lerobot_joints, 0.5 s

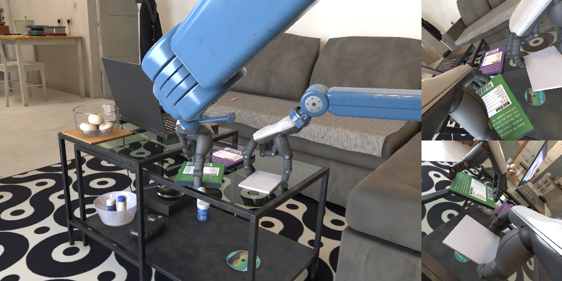R joints 1 39 -15 98 31 -51 9, 651 -396 485, 1 -1 -100, 99 17 0, 94, tips 21 8 176, 33 124 178, 9 123 177, -14 58 89, -31 57 80. L joints 52 -5 -73 45 57 -40 -12, 783 -234 499, -2 0 -100, -55 83 1, 136, tips 22 28 168, 30 -161 171, 6 -160 171, -18 -160 168, -38 -147 146. Torso joints 247. Camera 85 573 934, 61 -74 -30, -77 -64 2
{"right_j1.pos": 0.9, "right_j2.pos": 38.7, "right_j3.pos": -15.4, "right_j4.pos": 97.9, "right_j5.pos": 30.9, "right_j6.pos": -50.7, "right_j7.pos": 9.3, "right_grip.pos": 69, "right_thumb_x.pos": 20.9, "right_thumb_y.pos": 7.9, "right_thumb_z.pos": 176.4, "right_index_x.pos": 33.3, "right_index_y.pos": 123.5, "right_index_z.pos": 177.6, "right_middle_x.pos": 8.5, "right_middle_y.pos": 123.5, "right_middle_z.pos": 177.3, "right_ring_x.pos": -14.2, "right_ring_y.pos": 57.7, "right_ring_z.pos": 89.0, "right_little_x.pos": -30.8, "right_little_y.pos": 56.6, "right_little_z.pos": 80.4, "left_j1.pos": 52.0, "left_j2.pos": -5.0, "left_j3.pos": -73.2, "left_j4.pos": 44.8, "left_j5.pos": 57.2, "left_j6.pos": -40.0, "left_j7.pos": -11.5, "left_grip.pos": 100, "left_thumb_x.pos": 21.9, "left_thumb_y.pos": 28.2, "left_thumb_z.pos": 167.5, "left_index_x.pos": 30.2, "left_index_y.pos": -160.6, "left_index_z.pos": 170.8, "left_middle_x.pos": 5.6, "left_middle_y.pos": -160.2, "left_middle_z.pos": 171.3, "left_ring_x.pos": -17.7, "left_ring_y.pos": -159.5, "left_ring_z.pos": 167.5, "left_little_x.pos": -38.5, "left_little_y.pos": -146.6, "left_little_z.pos": 145.9, "t1.pos": 247.5}

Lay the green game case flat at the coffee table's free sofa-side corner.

{"right_j1.pos": 2.5, "right_j2.pos": 40.6, "right_j3.pos": -22.5, "right_j4.pos": 100.6, "right_j5.pos": 38.6, "right_j6.pos": -49.3, "right_j7.pos": -1.5, "right_grip.pos": 58, "right_thumb_x.pos": 22.9, "right_thumb_y.pos": 10.9, "right_thumb_z.pos": 177.0, "right_index_x.pos": 33.5, "right_index_y.pos": 121.6, "right_index_z.pos": 177.7, "right_middle_x.pos": 8.7, "right_middle_y.pos": 122.3, "right_middle_z.pos": 177.4, "right_ring_x.pos": -14.3, "right_ring_y.pos": 57.9, "right_ring_z.pos": 89.2, "right_little_x.pos": -30.3, "right_little_y.pos": 56.6, "right_little_z.pos": 80.4, "left_j1.pos": 55.3, "left_j2.pos": -11.5, "left_j3.pos": -78.7, "left_j4.pos": 28.9, "left_j5.pos": 67.4, "left_j6.pos": -32.6, "left_j7.pos": -16.2, "left_grip.pos": 100, "left_thumb_x.pos": 19.0, "left_thumb_y.pos": 20.2, "left_thumb_z.pos": 169.5, "left_index_x.pos": 30.0, "left_index_y.pos": -151.0, "left_index_z.pos": 174.5, "left_middle_x.pos": 6.6, "left_middle_y.pos": -156.2, "left_middle_z.pos": 172.3, "left_ring_x.pos": -17.3, "left_ring_y.pos": -154.2, "left_ring_z.pos": 169.3, "left_little_x.pos": -39.5, "left_little_y.pos": -150.6, "left_little_z.pos": 143.2, "t1.pos": 246.3}
